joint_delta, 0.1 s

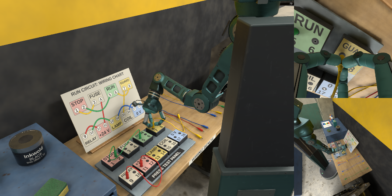R joints -43 18 83 43 -103 93, 309 320 60, -4 0 -100, 76 -65 -4, 7, tips 0 -13 137, 7 4 133, -12 7 137. Torso joints 775. Base. Camera -655 310 757, 87 3 -48, 1 -100 -4

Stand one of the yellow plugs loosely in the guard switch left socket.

R500497510501495505499t500499500 B500500500
